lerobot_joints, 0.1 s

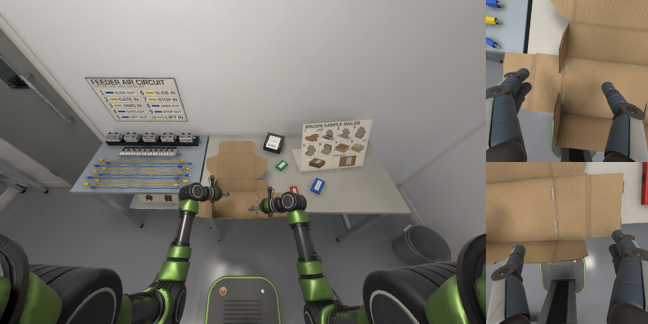R joints -6 -10 109 41 -81 88, 457 -111 906, 29 4 -96, 3 -100 -3, 126, tips 0 -75 146, 12 74 146, -12 73 147. L joints -3 -3 101 38 -73 81, 539 141 902, 44 5 -90, 2 -100 -4, 111, tips 0 64 147, 12 -64 148, -12 -63 148. Torso joints 735. Base. Head 0 52. Camera 107 -1 1734, 61 0 -79, 0 -100 0
{"right_j1.pos": -5.7, "right_j2.pos": -10.2, "right_j3.pos": 109.3, "right_j4.pos": 40.9, "right_j5.pos": -81.0, "right_j6.pos": 88.2, "right_grip.pos": 100, "right_thumb_x.pos": 0.0, "right_thumb_y.pos": -75.2, "right_thumb_z.pos": 145.5, "right_index_x.pos": 11.5, "right_index_y.pos": 74.0, "right_index_z.pos": 146.3, "right_middle_x.pos": -11.5, "right_middle_y.pos": 73.3, "right_middle_z.pos": 146.8, "left_j1.pos": -3.0, "left_j2.pos": -3.5, "left_j3.pos": 100.6, "left_j4.pos": 37.9, "left_j5.pos": -73.2, "left_j6.pos": 80.8, "left_grip.pos": 88, "left_thumb_x.pos": 0.0, "left_thumb_y.pos": 64.3, "left_thumb_z.pos": 147.2, "left_index_x.pos": 11.5, "left_index_y.pos": -64.2, "left_index_z.pos": 148.1, "left_middle_x.pos": -11.5, "left_middle_y.pos": -63.4, "left_middle_z.pos": 147.7, "t1.pos": 734.8, "forward.pos": 0.0, "left.pos": 0.0, "turn_left.pos": 0.0, "pan.pos": -0.1, "tilt.pos": 52.1}

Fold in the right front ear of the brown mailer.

{"right_j1.pos": 3.6, "right_j2.pos": -18.5, "right_j3.pos": 116.2, "right_j4.pos": 40.4, "right_j5.pos": -86.8, "right_j6.pos": 81.9, "right_grip.pos": 100, "right_thumb_x.pos": 0.0, "right_thumb_y.pos": -74.5, "right_thumb_z.pos": 145.1, "right_index_x.pos": 11.5, "right_index_y.pos": 74.0, "right_index_z.pos": 146.4, "right_middle_x.pos": -11.5, "right_middle_y.pos": 74.0, "right_middle_z.pos": 146.5, "left_j1.pos": -11.6, "left_j2.pos": -0.4, "left_j3.pos": 96.2, "left_j4.pos": 35.1, "left_j5.pos": -70.0, "left_j6.pos": 88.3, "left_grip.pos": 95, "left_thumb_x.pos": 0.0, "left_thumb_y.pos": 69.2, "left_thumb_z.pos": 145.6, "left_index_x.pos": 11.5, "left_index_y.pos": -67.7, "left_index_z.pos": 147.1, "left_middle_x.pos": -11.5, "left_middle_y.pos": -67.6, "left_middle_z.pos": 146.7, "t1.pos": 734.8, "forward.pos": 0.1, "left.pos": 0.1, "turn_left.pos": 0.0, "pan.pos": -0.2, "tilt.pos": 52.2}
